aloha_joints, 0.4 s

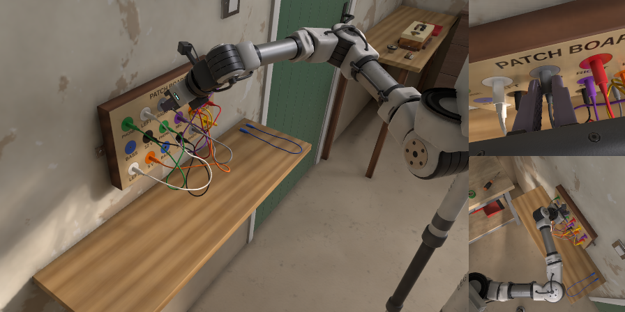R joints 51 102 -82 111 -120 81 -103, 844 10 1125, 70 -17 -69, -23 -97 0, 13. Torso joints 688. Base. Camera 417 737 1608, 26 -75 -61, -93 -36 5
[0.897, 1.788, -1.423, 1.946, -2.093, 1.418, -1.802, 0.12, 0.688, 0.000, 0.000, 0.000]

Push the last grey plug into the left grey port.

[0.897, 1.788, -1.423, 1.946, -2.094, 1.418, -1.802, 0.26, 0.688, 0.000, 0.000, 0.000]
